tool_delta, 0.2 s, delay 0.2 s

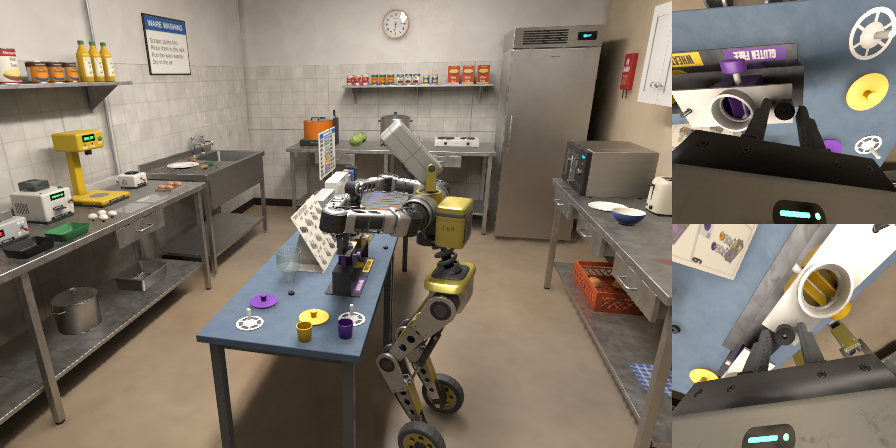R 66 681 1895, 0 100 0, 79 0 61, 36. L 16 681 1692, 0 100 0, -51 0 -86, 36. Base. Camera 875, -1 32 95, 100 2 0

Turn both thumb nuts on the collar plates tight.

R500500500500500393500 L500500500501500393500 B500500500
